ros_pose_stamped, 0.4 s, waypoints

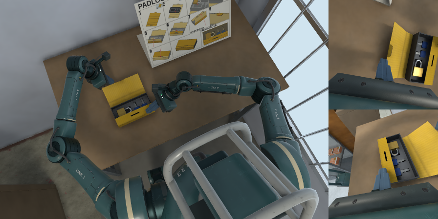R 402 106 49, -17 72 -68, 98 19 -5, 0. L 568 239 57, 1 -38 -93, -98 -18 7, 0. Base. Camera 103 127 1030, 28 -8 -96, -24 -97 1
right_pose: {position: {x: 0.4018, y: 0.1058, z: 0.0486}, orientation: {x: -0.590, y: -0.700, z: -0.239, w: 0.324}}
right_gripper: {position: 0.0000}
left_pose: {position: {x: 0.5676, y: 0.2392, z: 0.0574}, orientation: {x: 0.759, y: -0.622, z: 0.125, w: 0.147}}
left_gripper: {position: 0.0000}
base: {forward: 0.0000, left: 0.0000, turn_left: 0.000}

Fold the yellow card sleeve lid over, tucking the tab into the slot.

right_pose: {position: {x: 0.4012, y: 0.1048, z: 0.0428}, orientation: {x: -0.592, y: -0.702, z: -0.234, w: 0.320}}
right_gripper: {position: 0.0009}
left_pose: {position: {x: 0.5403, y: 0.2321, z: 0.0723}, orientation: {x: 0.765, y: -0.596, z: 0.046, w: 0.239}}
base: {forward: 0.0001, left: 0.0000, turn_left: 0.000}
